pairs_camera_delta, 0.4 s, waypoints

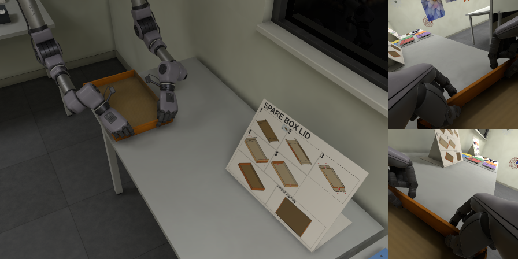R -265 17 1532, 29 59 76, 66 45 -60, 0, tips 15 37 122, 21 56 124, 5 45 63, -12 43 56, -28 40 51. L -148 -27 1582, -30 81 50, -30 -58 76, 0, tips 14 -37 122, 21 -57 124, 5 -45 63, -12 -43 56, -28 -40 51. Camera 1786, 0 -75 -66

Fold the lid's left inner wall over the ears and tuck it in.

R: position x=-4 y=+1 z=-4 rotation rx=-0.4 ry=-1.1 rz=-2.1 thumb thumb_x=+0 thumb_y=-1 thumb_z=+0 index index_x=+0 index_y=+1 index_z=+0 middle middle_x=+0 middle_y=+0 middle_z=+0 ring ring_x=+0 ring_y=+0 ring_z=+0 little little_x=+0 little_y=+0 little_z=+0 | L: position x=-2 y=+0 z=-3 rotation rx=-0.9 ry=+1.8 rz=+1.4 thumb thumb_x=+0 thumb_y=+1 thumb_z=+0 index index_x=+0 index_y=-1 index_z=+0 middle middle_x=+0 middle_y=+0 middle_z=+0 ring ring_x=+0 ring_y=+0 ring_z=+1 little little_x=+0 little_y=+0 little_z=+0
